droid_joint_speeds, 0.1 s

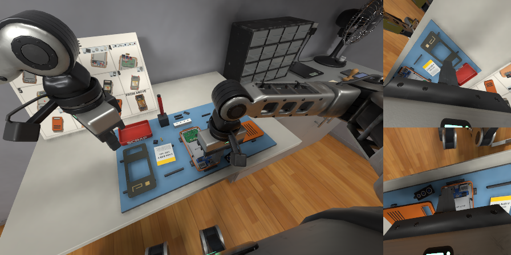R joints 73 48 -81 133 79 -95 -105, 305 -147 38, 0 0 -100, -15 99 0, 0. L joints 100 38 -88 120 101 -93 32, 348 107 140, 0 0 -100, 78 63 0, 0. Torso joints 383. Base. Head -15 47. Camera 117 -20 405, 65 -17 -74, -26 -97 0

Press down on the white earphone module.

[-0.01, -0.14, -0.02, -0.04, -0.03, -0.02, 0.09, 1.00, 0.00, 0.01, 0.00, 0.00, 0.00, 0.00, -0.01, 1.00, 0.000, 0.000, 0.000, 0.00, 0.00, 0.00]
